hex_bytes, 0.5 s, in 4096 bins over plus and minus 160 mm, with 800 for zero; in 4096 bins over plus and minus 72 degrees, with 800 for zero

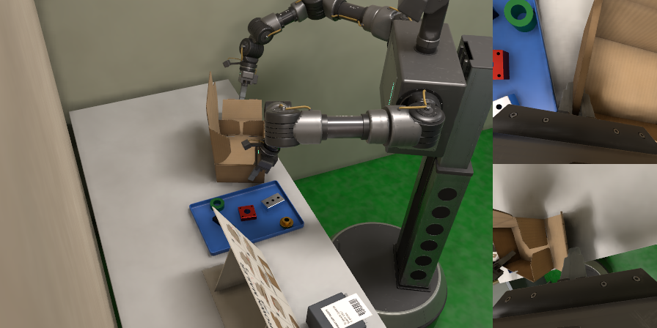R -6 1307 1792, -18 84 -52, -9 51 86, 0. L 33 1336 1402, -41 91 0, 1 0 100, 9. Base. Camera 1370, 1 68 74, 100 -1 0

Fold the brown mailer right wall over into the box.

8803F67826F17FB805FF2800800800800800800FFF800800800
